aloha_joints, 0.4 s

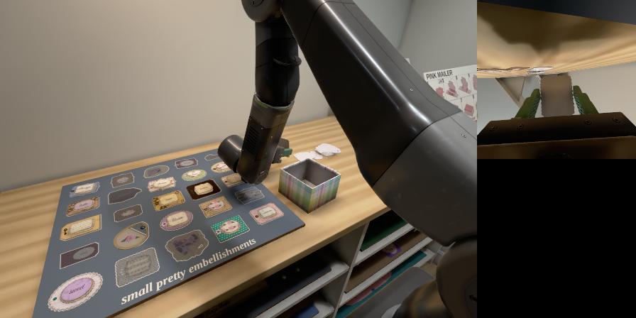R joints -3 63 99 -99 68 -20, 617 -166 58, 31 -90 -31, 95 33 0, 60. Torso joints 461. Base. Camera 85 276 403, 77 -41 -49, -48 -88 -1
[-0.048, 1.092, 1.721, -1.736, 1.185, -0.343, 0.54, 0.461, 0.000, 0.000, 0.000]

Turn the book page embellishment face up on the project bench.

[-0.062, 1.160, 1.707, -1.764, 1.228, -0.276, 0.69, 0.461, 0.000, 0.000, 0.000]
